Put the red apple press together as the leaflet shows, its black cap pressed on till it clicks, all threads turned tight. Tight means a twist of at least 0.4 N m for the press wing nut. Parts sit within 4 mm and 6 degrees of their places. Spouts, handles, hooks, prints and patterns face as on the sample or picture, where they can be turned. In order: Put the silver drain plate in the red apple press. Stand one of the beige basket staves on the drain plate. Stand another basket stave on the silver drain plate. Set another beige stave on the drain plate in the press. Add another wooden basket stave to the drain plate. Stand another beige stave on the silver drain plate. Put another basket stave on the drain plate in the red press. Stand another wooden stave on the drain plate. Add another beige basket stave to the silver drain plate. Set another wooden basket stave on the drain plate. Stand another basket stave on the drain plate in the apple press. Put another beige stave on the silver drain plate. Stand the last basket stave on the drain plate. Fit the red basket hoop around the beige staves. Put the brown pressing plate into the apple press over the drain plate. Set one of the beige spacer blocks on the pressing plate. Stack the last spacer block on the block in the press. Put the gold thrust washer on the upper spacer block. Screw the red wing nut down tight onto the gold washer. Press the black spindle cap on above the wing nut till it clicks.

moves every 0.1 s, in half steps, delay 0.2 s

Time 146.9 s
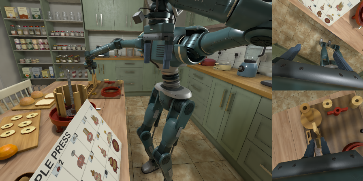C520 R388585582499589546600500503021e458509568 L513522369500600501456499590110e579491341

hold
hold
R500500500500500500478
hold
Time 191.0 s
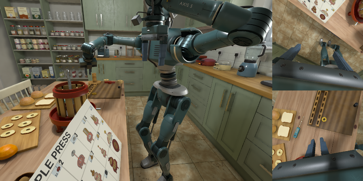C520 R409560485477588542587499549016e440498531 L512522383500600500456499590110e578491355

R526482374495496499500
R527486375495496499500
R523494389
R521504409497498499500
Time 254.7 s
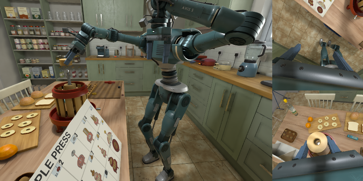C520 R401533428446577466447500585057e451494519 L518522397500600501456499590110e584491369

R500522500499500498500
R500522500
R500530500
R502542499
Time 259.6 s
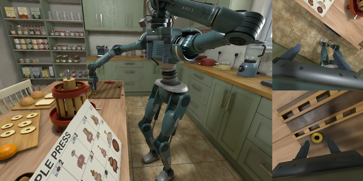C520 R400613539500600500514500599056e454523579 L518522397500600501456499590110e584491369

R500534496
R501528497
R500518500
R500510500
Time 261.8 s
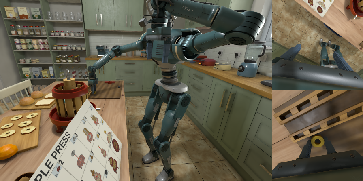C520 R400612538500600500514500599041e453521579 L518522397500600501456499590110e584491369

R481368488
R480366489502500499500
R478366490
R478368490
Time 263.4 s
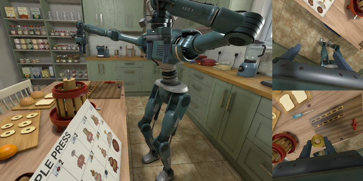C520 R388530531500600500514500599041e450491571 L518522397500600501456499590110e584491369

B500499506
B499498517
B498496530
B498494542
B498493552
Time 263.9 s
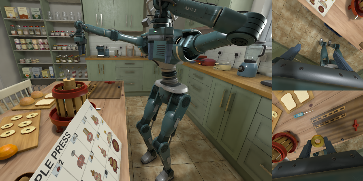C520 R387530524500600500509500600041e447491567 L523522396500600501451499587110e590491371

B497492561
B496491567
B496490573
B497490576
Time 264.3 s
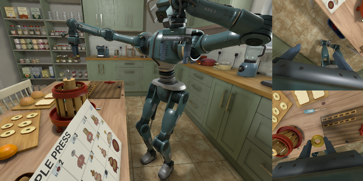C520 R385530497500600500491500600041e437491550 L541522395500600500437499578110e612491383

B497489578
B497489577
B497490573
B497491568
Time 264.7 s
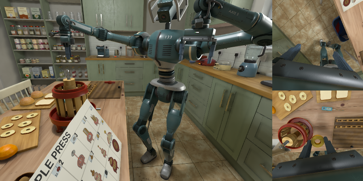C520 R390530462500600500469500595041e428491525 L565522398499600500421499561110e637491403

B497492562
B497493552
B498494543
B498496531
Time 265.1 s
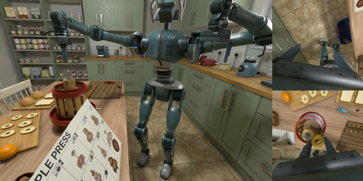C520 R399530435500600500451500587041e425491504 L584522405499600500411499545110e654491423

B499498519
hold
hold
hold
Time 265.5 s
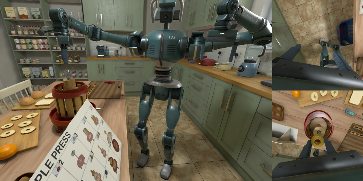C520 R404530426500600500446500584041e425491497 L590522408499600500408499539110e658491431

hold
hold
R497508506
R494516513500502500500
R494516513
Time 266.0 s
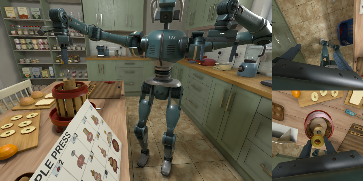C520 R404530427500600500446500584041e425492498 L590522408499600500408499539110e658491430

R496510509
hold
hold
hold
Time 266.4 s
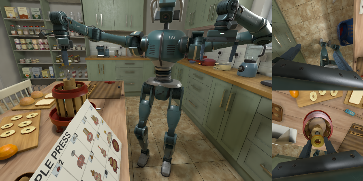C520 R403533429500600500447500585041e424493500 L590522408499600500408499539110e658491430

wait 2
R502512499501500497500
R503524498
R503526498501500497500
R503522501
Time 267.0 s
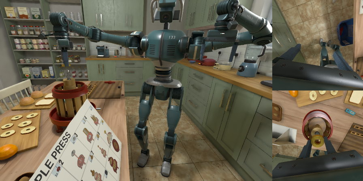C520 R403535429501600500447501585041e423494500 L590522408499600500408499539110e658491430

R503520501499500498500
R500522500
R500534500
R500546500
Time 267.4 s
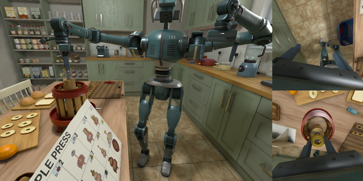C520 R403540429502600500447501585041e423496500 L590522408499600500408499539110e658491430

R500546500
R500542500
R500530500
R501520502
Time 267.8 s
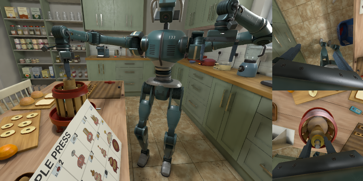C520 R403550429502600500447501585041e422500501 L590522408499600500408499539110e658491430

hold
R500502500
hold
hold
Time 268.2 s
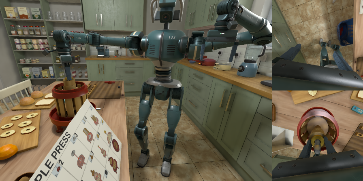C520 R403552429502600500447501585041e422501501 L590522408499600500408499539110e658491430

R500502500500500500515
hold
hold
hold
hold
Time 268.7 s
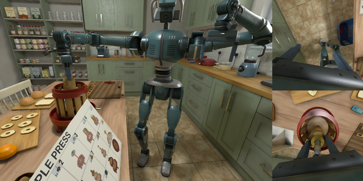C520 R403552429502600500447501585056e422501501 L590522408499600500408499539110e658491430

hold
R500488500
R500470500
R500450500
R500432500
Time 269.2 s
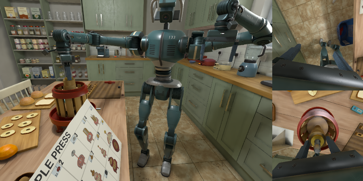C520 R403550429502600500447501585056e422500501 L590522408499600500408499539110e658491430

R500426500
R500430500501500502500
R500448500
R499466498503500501500
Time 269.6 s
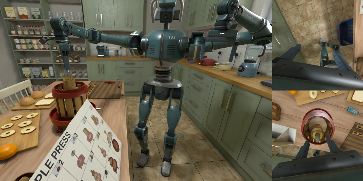C520 R403535429502600500447501585056e423494500 L590522408499600500408499539110e658491430

R497484499
R500494500
hold
hold
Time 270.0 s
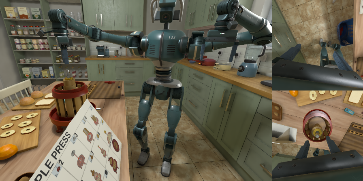C520 R403530429502600501447500585056e424492498 L590522408499600500408499539110e658491430

hold
B497500497
B489499488
B477498475
B464496461
B453496450
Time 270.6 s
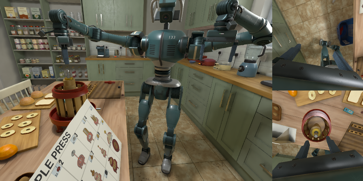C520 R402530434502600502449500586056e425492507 L588523409499600501409499541110e657491431

B445496441
B440496435
B437496431
B435496430
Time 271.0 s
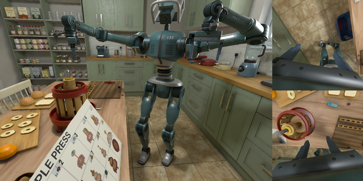C520 R399530487502600501465500594056e434492550 L578522428500600500418499557110e649491436

B436496432
B441497436
B447497442
B456497451
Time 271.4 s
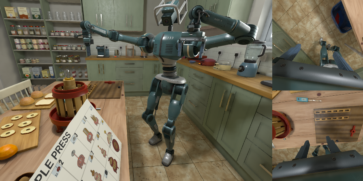C520 R406530538502600500483500599056e454492599 L571522448500600500430500571110e641491443

B466497463
B478498476
B490499488
hold
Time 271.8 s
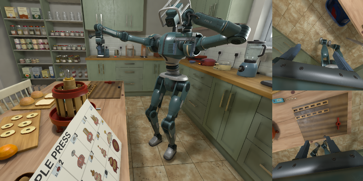C520 R417530574502600500496500600056e470492625 L568522463500600500440500580110e638491448

hold
hold
hold
hold
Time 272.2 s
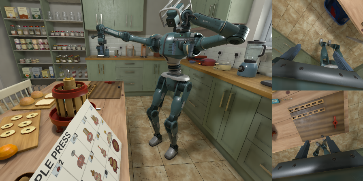C520 R417530576502600500497500600056e471492625 L567522463500600500441499581110e637491448

hold
R501524513
R504550530
R505580548
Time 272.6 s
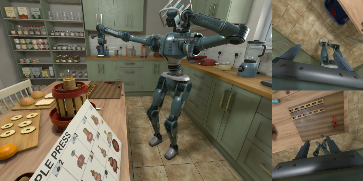C520 R417531577502600500497500600056e471493627 L567522464500600501441499581110e637491448

R507600559
R509614567
R509614567498500501500
R508616569
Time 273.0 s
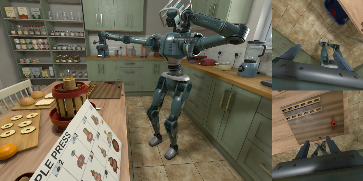C520 R418549588502600500498500600056e474502640 L568522464500600501441499581110e638491448

R508616569
R507616568
R507616568
R508616569501502502500
